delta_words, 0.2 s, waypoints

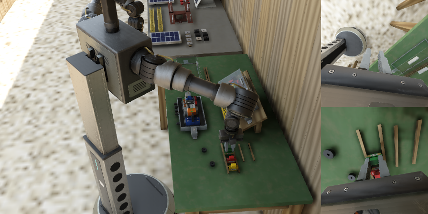R 280 1287 1171, 0 100 0, 100 0 6, 21. L -193 1101 1834, 0 100 0, 86 0 52, 20. Base. Camera 1329, -3 65 76, 100 5 0

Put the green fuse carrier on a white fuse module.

R left 10 up 29 away 20 tipaway 0 close 21 L right 0 B500500500
